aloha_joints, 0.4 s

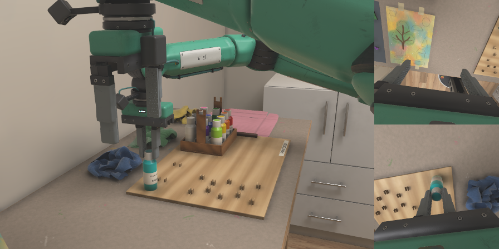R joints 107 -3 -101 60 -70 88 -29, 646 113 923, 0 0 -100, 100 1 0, 22. L joints 152 57 -130 96 121 -102 31, 509 408 1099, 0 0 -100, 0 -100 0, 110. Torso joints 464. Base. Camera 264 827 1242, 35 -89 -30, -93 -37 -1
[2.651, 1.000, -2.263, 1.683, 2.112, -1.787, 0.548, 1.00, 1.865, -0.060, -1.757, 1.055, -1.216, 1.543, -0.498, 0.20, 0.464, 0.000, 0.000, 0.000]

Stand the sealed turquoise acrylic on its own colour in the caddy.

[2.652, 1.000, -2.262, 1.684, 2.113, -1.787, 0.549, 1.00, 1.929, -0.044, -1.717, 1.034, -1.182, 1.620, -0.520, 0.14, 0.464, 0.000, 0.000, 0.000]
